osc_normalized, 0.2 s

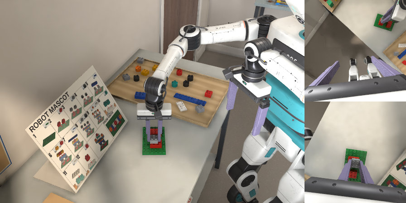R 577 -186 51, 0 0 -100, 91 -41 1, 30. L 368 60 277, 0 0 -100, 0 -100 0, 128. Base. Camera 977 673 1001, -32 -71 -63, -91 42 0

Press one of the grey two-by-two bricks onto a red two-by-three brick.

[0.000, 0.000, -0.007, 0.000, 0.000, 0.000, 0.67, 0.000, 0.000, 0.000, 0.000, 0.000, 0.000, -1.00, 0.000, 0.000, 0.000]
